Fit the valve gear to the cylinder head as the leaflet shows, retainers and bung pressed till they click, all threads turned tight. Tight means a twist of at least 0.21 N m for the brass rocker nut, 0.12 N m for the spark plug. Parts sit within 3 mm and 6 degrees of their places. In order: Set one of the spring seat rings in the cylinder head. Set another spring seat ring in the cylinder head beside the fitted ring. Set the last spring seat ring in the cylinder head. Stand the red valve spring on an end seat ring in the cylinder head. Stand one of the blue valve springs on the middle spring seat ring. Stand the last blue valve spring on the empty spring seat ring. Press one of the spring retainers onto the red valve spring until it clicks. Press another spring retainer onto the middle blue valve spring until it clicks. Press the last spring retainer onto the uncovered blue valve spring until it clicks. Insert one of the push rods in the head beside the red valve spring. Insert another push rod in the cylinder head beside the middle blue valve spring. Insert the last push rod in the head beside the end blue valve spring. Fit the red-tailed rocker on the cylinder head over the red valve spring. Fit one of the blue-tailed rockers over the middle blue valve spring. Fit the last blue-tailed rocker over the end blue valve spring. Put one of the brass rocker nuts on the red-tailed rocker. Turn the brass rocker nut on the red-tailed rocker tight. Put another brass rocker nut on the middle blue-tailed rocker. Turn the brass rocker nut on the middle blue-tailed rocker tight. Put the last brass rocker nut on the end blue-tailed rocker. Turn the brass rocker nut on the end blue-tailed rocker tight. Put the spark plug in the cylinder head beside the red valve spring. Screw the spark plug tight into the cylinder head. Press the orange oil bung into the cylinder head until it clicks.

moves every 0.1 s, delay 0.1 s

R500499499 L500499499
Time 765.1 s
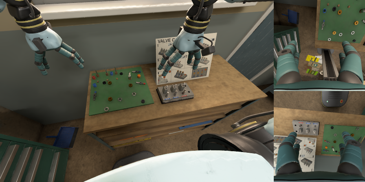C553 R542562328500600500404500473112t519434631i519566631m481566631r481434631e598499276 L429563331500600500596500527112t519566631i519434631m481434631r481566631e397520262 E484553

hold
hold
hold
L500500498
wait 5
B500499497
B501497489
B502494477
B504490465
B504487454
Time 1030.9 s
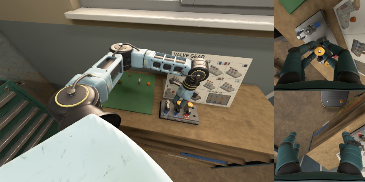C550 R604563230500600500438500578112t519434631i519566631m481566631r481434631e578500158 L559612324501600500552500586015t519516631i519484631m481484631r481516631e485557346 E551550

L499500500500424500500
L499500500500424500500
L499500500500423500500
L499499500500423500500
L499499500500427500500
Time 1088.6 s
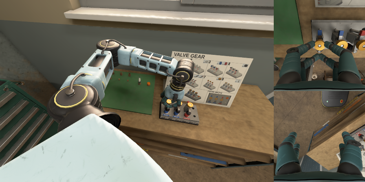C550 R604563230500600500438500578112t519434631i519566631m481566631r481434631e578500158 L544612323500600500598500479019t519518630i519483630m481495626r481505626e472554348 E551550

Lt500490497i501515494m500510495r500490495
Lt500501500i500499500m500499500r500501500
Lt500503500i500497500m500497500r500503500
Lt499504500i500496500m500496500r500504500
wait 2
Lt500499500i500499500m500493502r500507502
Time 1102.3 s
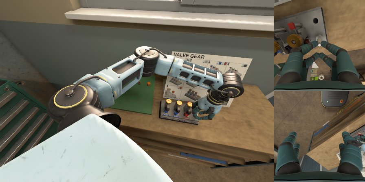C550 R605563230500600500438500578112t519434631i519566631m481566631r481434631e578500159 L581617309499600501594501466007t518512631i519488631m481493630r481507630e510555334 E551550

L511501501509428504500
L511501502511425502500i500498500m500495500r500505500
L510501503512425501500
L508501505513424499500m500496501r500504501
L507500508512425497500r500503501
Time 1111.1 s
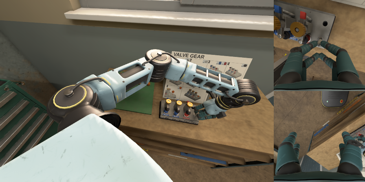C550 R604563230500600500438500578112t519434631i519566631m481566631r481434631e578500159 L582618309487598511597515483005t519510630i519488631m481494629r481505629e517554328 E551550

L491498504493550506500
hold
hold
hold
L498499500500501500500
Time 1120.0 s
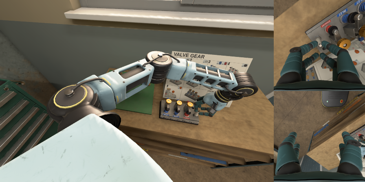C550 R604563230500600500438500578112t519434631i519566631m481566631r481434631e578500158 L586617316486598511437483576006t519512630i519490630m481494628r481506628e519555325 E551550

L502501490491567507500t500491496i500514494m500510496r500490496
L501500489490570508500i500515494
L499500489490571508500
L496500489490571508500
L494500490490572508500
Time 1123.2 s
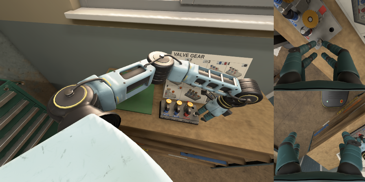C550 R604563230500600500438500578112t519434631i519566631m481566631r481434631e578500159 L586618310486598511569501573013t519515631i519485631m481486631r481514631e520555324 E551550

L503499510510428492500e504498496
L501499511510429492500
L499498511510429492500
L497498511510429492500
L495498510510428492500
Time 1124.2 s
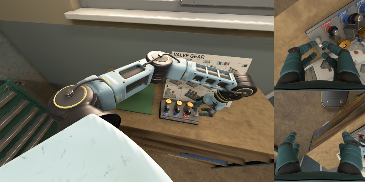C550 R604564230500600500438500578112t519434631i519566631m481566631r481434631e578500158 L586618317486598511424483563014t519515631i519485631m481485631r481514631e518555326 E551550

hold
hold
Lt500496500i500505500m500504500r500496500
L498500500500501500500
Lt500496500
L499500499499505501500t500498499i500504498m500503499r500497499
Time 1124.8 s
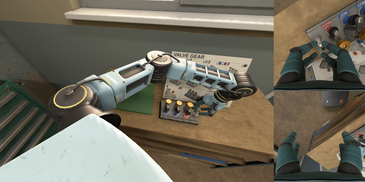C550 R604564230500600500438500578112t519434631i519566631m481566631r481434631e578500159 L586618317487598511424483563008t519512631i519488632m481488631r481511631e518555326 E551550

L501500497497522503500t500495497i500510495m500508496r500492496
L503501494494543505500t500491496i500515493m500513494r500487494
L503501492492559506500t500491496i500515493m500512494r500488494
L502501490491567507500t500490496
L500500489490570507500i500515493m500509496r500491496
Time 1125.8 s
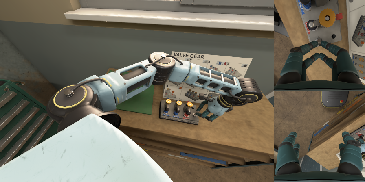C550 R604564230500600500438500578112t519434631i519566631m481566631r481434631e578500159 L587619311486598511553498585005t519511630i519489631m481494628r481506628e520555323 E551550

L489499494490572508500
L488498496490571508500
L488498498490571508500t500493497i500517492
L487498500490571508500
L488497503490571508500
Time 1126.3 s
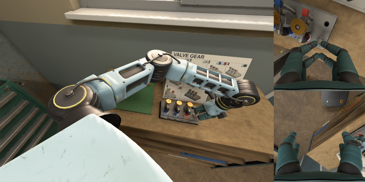C550 R604564230500600500438500578112t519434631i519566631m481566631r481434631e578500159 L582618309487598511599514493005t519510629i519489631m481494628r481506628e518554327 E551550

L489497505491568507500
L492498505493550505500
L495498503496529503500
hold
hold
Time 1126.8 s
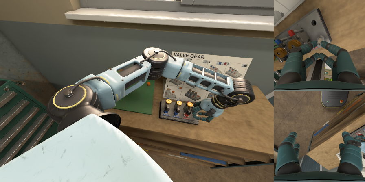C550 R604564230500600500438500578112t519434631i519566631m481566631r481434631e578500159 L580618310487599511575517436005t519510629i519488631m481494628r481506628e516553329 E551550

L499499501
hold
Lt500495499i500514494m500507497r500493497
Lt500498499i500505498m500502499r500498499
L500499501501496499500t500501500i500499500m500499500r500501500
L502500499504478498500t500502500i500498500m500498500r500502500
L505501498507457495500
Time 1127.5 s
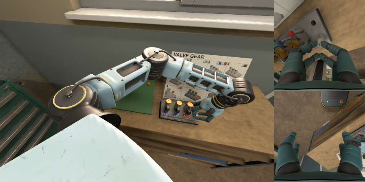C550 R604564230500600500438500578112t519434631i519566631m481566631r481434631e578500159 L580618310487599511575517436007t519511629i519487632m481493629r481507629e516553329 E551550

L507501497509440493500
L509501498509432492500
L509501499509430492500
L510501501509429492500
L509501503510429492500t500499500
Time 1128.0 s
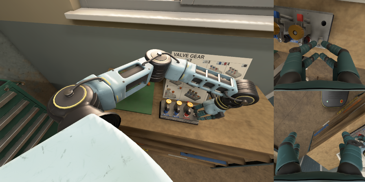C550 R604564230500600500438500578112t519434631i519566631m481566631r481434631e578500159 L583618309486598511598512513010t519512630i519486631m481492629r481508628e519554325 E551550

L508500505510428492500
L507500507510428492500
L505499509510428492500
L503499510510429492500
L501498511510429492500t500499499
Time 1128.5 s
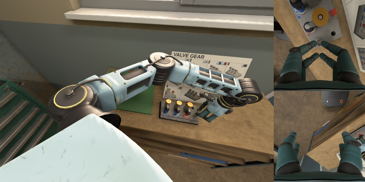C550 R604564230500600500438500578112t519434631i519566631m481566631r481434631e578500159 L587619311486598511544496590009t519512630i519486631m481492629r481508628e520555323 E551550

L499498511510429492500t500498499
L497498511510428492500
L495498510510428492500
L493498509510432492500
L494498506507450494500
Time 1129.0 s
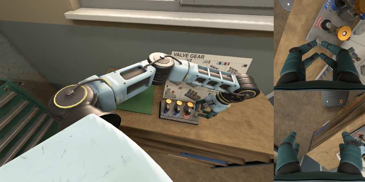C550 R604564230500600500438500578112t519434631i519566631m481566631r481434631e578500158 L587618316486598511450484585009t519512629i519486631m481492629r481508628e519555324 E551550

Lt500497499
hold
hold
hold
hold
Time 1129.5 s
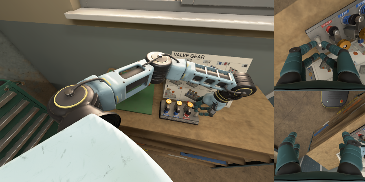C550 R604564230500600500438500578112t519434631i519566631m481566631r481434631e578500158 L586618317487599511424483563009t519512629i519486631m481492629r481508628e518555325 E551550

Lt500503502i500504500m500498503r500502503
Lt500500501i500506498m500499501r500501501
Lt500496499i500511495m500505498r500495498
L499499499500504501500t500494497i500511495m500508496r500493496
L500500497497522503500i500509496m500507497
L502500494494543505500t500493498i500509497m500506498r500494498
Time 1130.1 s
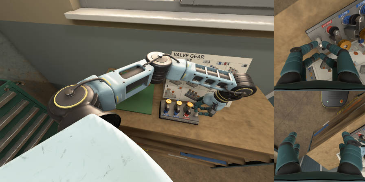C550 R604564230500600500438500578112t519434631i519566631m481566631r481434631e578500158 L586618317486598511426482565006t519512630i519490630m481493628r481506628e518555325 E551550

L503500491492560506500
L502500490491568507500t500492497i500511495m500507497r500493497
L500501489490570508500i500513494m500509496r500491496
L499501489490571508500t500491496i500515493m500510495r500490495
L496500489490571508500
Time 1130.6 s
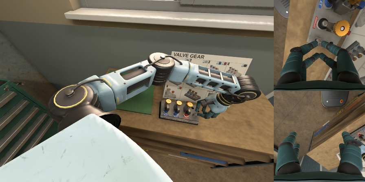C550 R604564230500600500438500578112t519434631i519566631m481566631r481434631e577500158 L587619313486598511507490599005t519511630i519490631m481494629r481506629e520555323 E551550

L494500490490571508500
L492499491490571508500
L491499493490572508500
L489498494490572508500
L488498496490572508500
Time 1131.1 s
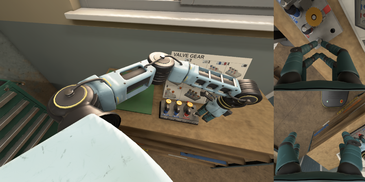C550 R604564230500600500438500578112t519434631i519566631m481566631r481434631e578500159 L585619309486598511586506550005t519510629i519489631m481494629r481506629e519555325 E551550

L488498499490571508500
L488498501490571508500
L488497503490571508500
L489497505491568507500
L492498505493550505500
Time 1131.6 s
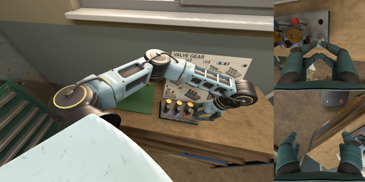C550 R604564230500600500438500578112t519434631i519566631m481566631r481434631e578500159 L581618309487598511588517456005t519510629i519489631m481494629r481506629e516554328 E551550

L495498503496529503500
Lt500494498i500517492
hold
hold
hold
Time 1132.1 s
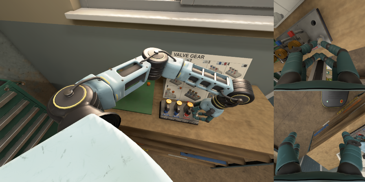C550 R604564230500600500438500578112t519434631i519566631m481566631r481434631e578500159 L580618310487598511574517435005t519510629i519489631m481494629r481506629e515554329 E551550

L500499501t500495498i500513494m500507496r500492496
L500499501501495499500t500498499i500504498m500503499r500497499
L503500499503477497500t500501500i500499500m500499500r500501500
L506501498506457495500t500502500i500498500m500498500r500502500
L508501498508440494500r500502500
L509501498509432493500
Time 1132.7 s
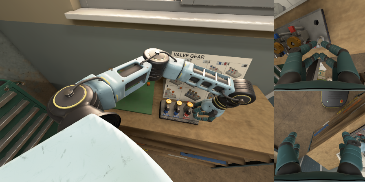C550 R604564230500600500438500578112t519434631i519566631m481566631r481434631e578500159 L581618309487598511592516466009t519512629i519486632m481492629r481508629e517554328 E551550

L509501499510430492500
L509501501510429492500t500499500
L509501503510429492500
L508500505510428492500
L507500507510428492500
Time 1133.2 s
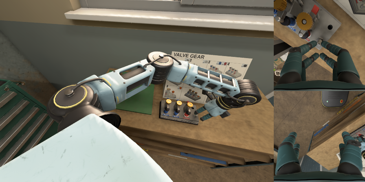C550 R604564230500600500438500578112t519434631i519566631m481566631r481434631e578500159 L586619310486598511581505558009t519512629i519486631m481492629r481508629e520555324 E551550

L505499509510428492500
L503499511510429492500
L501498511510429492500
L499498511510429492500
L497498511510428492500t500499500
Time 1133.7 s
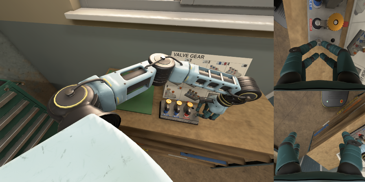C550 R604564230500600500438500578112t519434631i519566631m481566631r481434631e578500159 L587619313486598511507490599009t519512630i519486631m481492629r481508629e520556323 E551550

L495498510510428492500e495498505
L493498509510432492500t500498499e496497506
L494498506507450494500
L496498503504471497500
hold
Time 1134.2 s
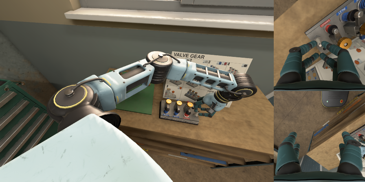C550 R604563230500600500438500578112t519434631i519566631m481566631r481434631e578500158 L586618317487599511426483565009t519512630i519486631m481492629r481508629e519555325 E551550

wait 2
Lt500497499
Lt500502501i500502499m500496502r500504502
Lt500499500i500506497m500500501r500499500
Lt500496499i500512495m500506498r500494498
L499500499500501500500t500493497i500514494m500511495r500489495
L499500499500505500500t500495498i500509497m500507497r500493497
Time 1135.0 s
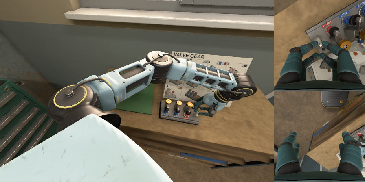C550 R604563230500600500438500578112t519434631i519566631m481566631r481434631e578500158 L586618317486598511424482563007t519513630i519490630m481493629r481507629e519555325 E551550

L500500497497522502500t500494498i500509497m500506498r500494498
L502500494494543505500
L503501492492559507500t500493498
L502501490491567507500i500511496m500507497r500493497
L500501489490570507500t500492497i500513495m500509496r500491496
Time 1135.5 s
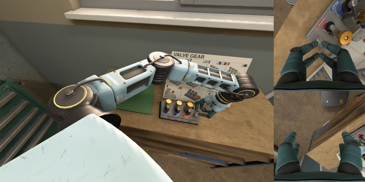C550 R604564230500600500438500578112t519434631i519566631m481566631r481434631e578500159 L587618315486598511469485594006t519512630i519490630m481494629r481506629e520555324 E551550

L498501489490571508500t500491496i500514494m500510495r500490495
L496501490490571508500t500490496i500515493m500511495r500489495
L495500490490571508500
L493500491490572508500
L491500493490572508500
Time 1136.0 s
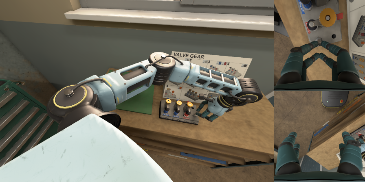C550 R604563230500600500438500578112t519434631i519566631m481566631r481434631e578500159 L586619310486598511561500579005t519511630i519490631m481494629r481505629e520555324 E551550

L489499495490572508500
L488499496490571508500
L488499498490571508500
L488498501490571508500t500493497i500517492
L488498503490572508500
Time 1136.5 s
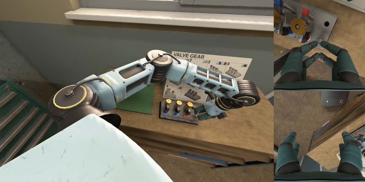C550 R604563230500600500438500578112t519434631i519566631m481566631r481434631e578500159 L583619309486598511599514494005t519510629i519489631m481494629r481505629e518554327 E551550

L489498505491568507500
L492498505493550505500
L495499504496529503500
hold
hold
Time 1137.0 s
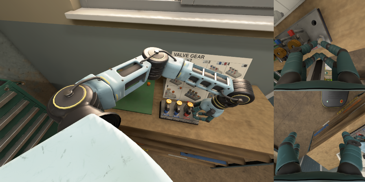C550 R605563230500600500438500578112t519434631i519566631m481566631r481434631e578500159 L580618310487599511575517436005t519510629i519489631m481494629r481505629e516553329 E551550

hold
hold
Lt500496499i500514494m500508496r500492496
L500500501501495500500t500499500i500505498m500503499r500497499
L503500499503477498500t500501500i500499500m500499500r500501500
L506501498506457495500t500502500i500497500m500497500r500503500
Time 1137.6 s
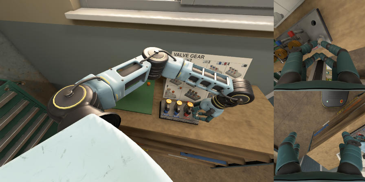C550 R605563230500600500438500578112t519434631i519566631m481566631r481434631e578500159 L580618310487598511578517439007t519511630i519488631m481493629r481506629e516553329 E551550

L508502498508440493500m500498500r500502500
L509501498510432492500
L509501499510430492500
L509500501510429492500t500499500
L509500503510429492500i500499500m500497500r500503500
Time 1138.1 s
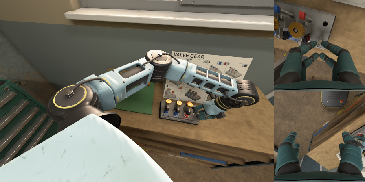C550 R604563230500600500438500578112t519434631i519566631m481566631r481434631e578500159 L584619309486598512597511523010t519512629i519486631m481491629r481508629e519554325 E551550

L508500505510428492500t500501501m500495501r500505501
L507500507510428492500
L505500509510428492500
L503499510510429492500r500502501
L501499511510429492500t500502501m500498501r500502501
